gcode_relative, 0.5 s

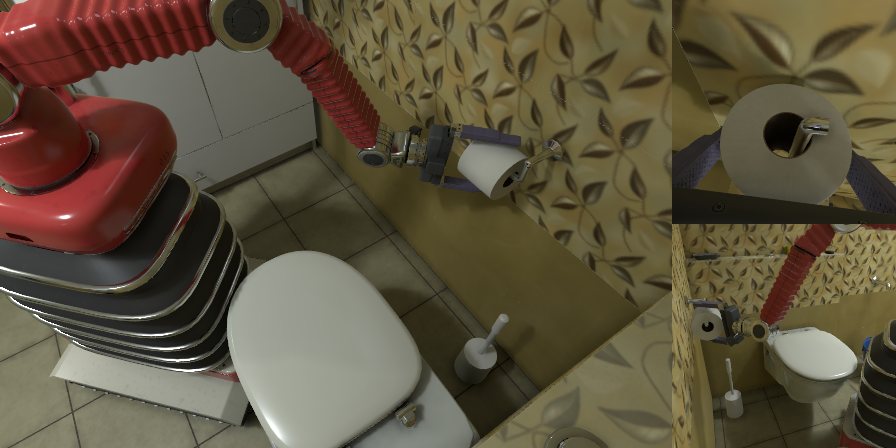R 846 279 224, 100 1 -6, 6 5 100, 128. Camera 670 -407 882, -17 57 -80, 97 23 -4

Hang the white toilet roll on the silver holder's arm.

G91 G1 X-36.7 Y0.0 Z1.9
